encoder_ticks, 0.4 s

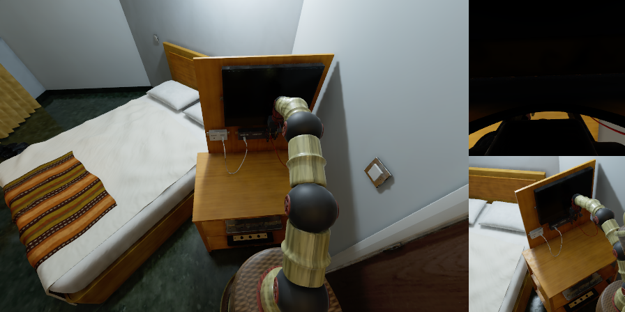R joints 23 43 23 51 2 52 -12, 786 -307 964, 17 -4 -98, -20 -98 0, 37. Torso joints 252. Base. Camera 56 164 1741, 63 -19 -75, -29 -96 0
2308,2538,2315,2630,2076,2638,1906,37,252,0,0,2048

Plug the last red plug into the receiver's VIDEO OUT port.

2308,2509,2316,2648,2076,2651,1906,77,252,0,0,2048
